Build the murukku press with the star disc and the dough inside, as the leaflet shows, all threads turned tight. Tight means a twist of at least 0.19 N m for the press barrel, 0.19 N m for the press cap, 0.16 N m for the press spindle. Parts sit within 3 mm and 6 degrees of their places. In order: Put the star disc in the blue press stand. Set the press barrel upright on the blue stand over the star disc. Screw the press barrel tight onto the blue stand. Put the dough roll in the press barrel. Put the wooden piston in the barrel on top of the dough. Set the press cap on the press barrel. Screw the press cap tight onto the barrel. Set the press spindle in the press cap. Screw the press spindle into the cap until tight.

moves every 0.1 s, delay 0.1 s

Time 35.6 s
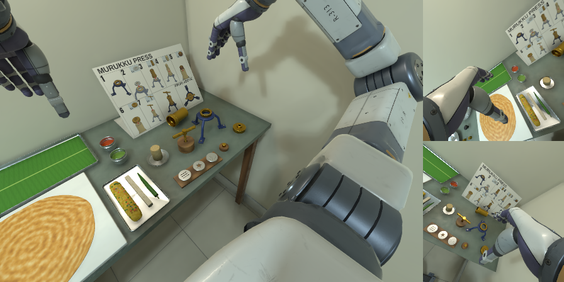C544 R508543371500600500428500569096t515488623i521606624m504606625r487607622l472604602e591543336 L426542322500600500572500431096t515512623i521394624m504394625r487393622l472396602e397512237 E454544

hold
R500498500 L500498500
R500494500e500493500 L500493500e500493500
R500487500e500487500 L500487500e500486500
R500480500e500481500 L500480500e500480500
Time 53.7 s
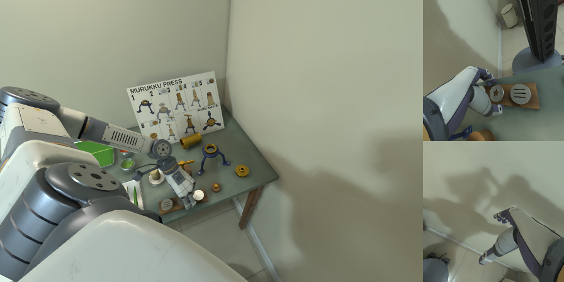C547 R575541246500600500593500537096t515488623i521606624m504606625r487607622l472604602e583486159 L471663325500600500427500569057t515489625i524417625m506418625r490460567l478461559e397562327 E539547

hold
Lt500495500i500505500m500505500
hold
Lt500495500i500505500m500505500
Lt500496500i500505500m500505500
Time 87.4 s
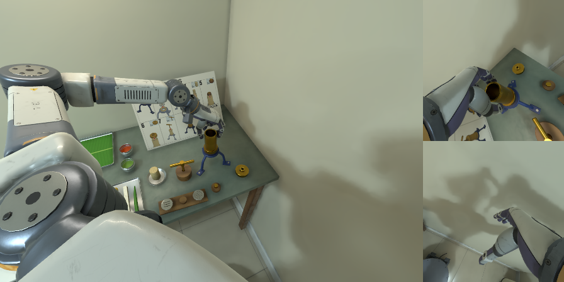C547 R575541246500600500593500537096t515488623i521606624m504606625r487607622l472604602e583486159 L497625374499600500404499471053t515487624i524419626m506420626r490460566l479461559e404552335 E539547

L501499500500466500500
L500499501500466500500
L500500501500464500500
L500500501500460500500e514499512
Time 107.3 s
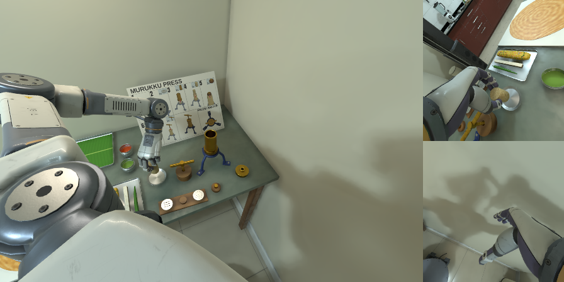C547 R575541246500600500593500537096t515488623i521606624m504606625r487607622l472604602e583486159 L440641353500600500522500598029t516477624i524433625m506433625r490459561l479460555e398554330 E539547

L527455510500494500500t500494499i499503500m500504499l500499499
L533459512500494500500r500499498
L537464514499493500500
Re500500499 L539469514499492500500e523492519
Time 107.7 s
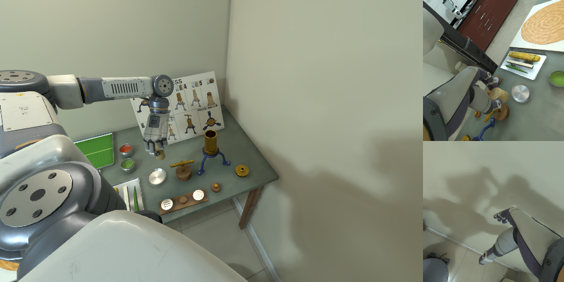C547 R575541246500600500593500537096t515488623i521606624m504606625r487607622l472604602e583486159 L450623357500600500514500599028t516477624i523434626m507433625r490459560l478459554e400553331 E539547

L542472515500491500500e526490520
L544475515500491500500
L545479516500491500500
L547482517500491500500
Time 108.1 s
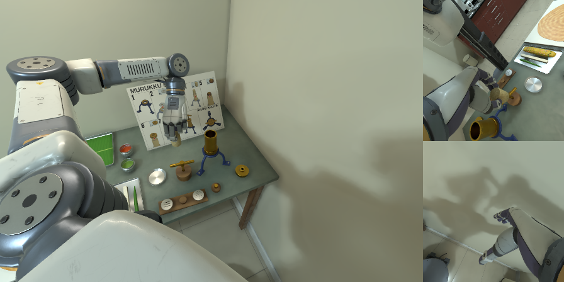C547 R575541246500600500593500537096t515488623i521606624m504606625r487607622l472604602e583486159 L467611363500600500502500600028t516476624i523434625m507434625r490458559l478459554e410549339 E539547

L545486516500491500500
L545489515500491499500
L539493513501492499500e530493512
L531496511501493500500
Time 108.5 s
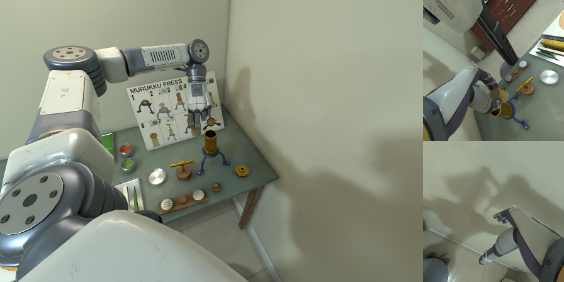C547 R575541246500600500593500537096t515488623i521606624m504606625r487607622l472604602e583486159 L486604370500600499489501599027t516476624i523434625m507434625r490458559l478459554e425548347 E539547

L522499508501495500500
L514502505500497499500
L508502503
hold
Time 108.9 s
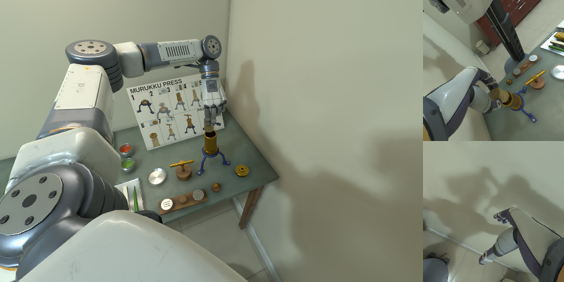C547 R575541246500600500593500537096t515488623i521606624m504606625r487607622l472604602e583486159 L497604374500600500481500598027t516476624i523434625m507434625r490458559l478459554e433546350 E539547

hold
hold
hold
L500501500
L500504500
